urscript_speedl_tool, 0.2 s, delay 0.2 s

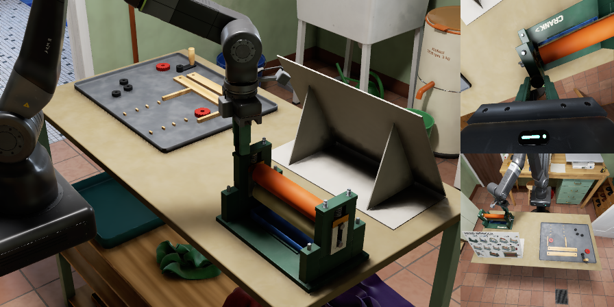R 16 703 1206, 0 100 0, 33 0 -94, 27. Base. Camera 890, -1 51 86, 100 1 0

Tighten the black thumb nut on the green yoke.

speedl(in_tool([0.000, 0.000, 0.000, 0.00, 0.00, 1.96]), a=5)
rq_move(255)
set_base([0.000, 0.000, 0.00])
